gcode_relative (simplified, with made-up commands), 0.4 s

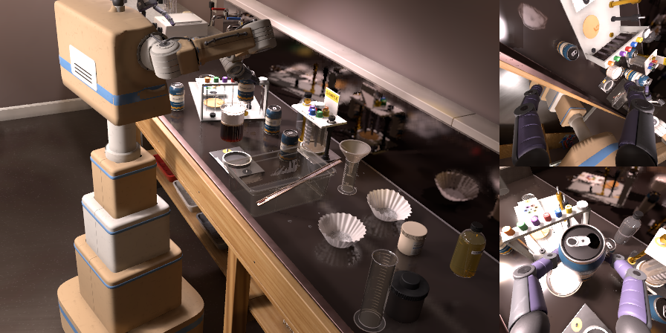R 523 -53 260, 69 42 -59, 51 -86 -1, 56, tips 0 -38 146, 0 35 146. L 409 421 354, 17 -50 -85, 54 -67 50, 126, tips 0 74 146, 0 -74 147. Base. Camera -797 -1605 1059, 57 65 -50, 77 -63 7

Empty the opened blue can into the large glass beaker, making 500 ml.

T1 G91 G1 X12.9 Y-14.2 Z-0.6 A-0.1 B0.2 C-1.7 S42.0
T2 G91 G1 X-0.3 Y1.0 Z-0.3
